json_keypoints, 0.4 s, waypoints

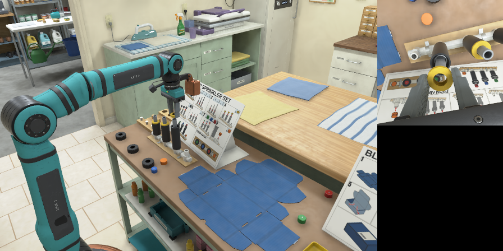R 614 -141 215, 0 0 -100, 38 92 0, 34. Base. Camera -327 -784 793, 74 45 -49, 50 -87 -4
{"arm": {"points": [614.3, -140.4, 334.8, 604.1, -165.4, 214.9, 624.6, -115.8, 214.8]}, "base": [0.0, 0.0, 0.000]}

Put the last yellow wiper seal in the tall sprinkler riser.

{"arm": {"points": [613.0, -139.5, 315.5, 603.1, -164.3, 195.6, 623.3, -115.0, 195.5]}}
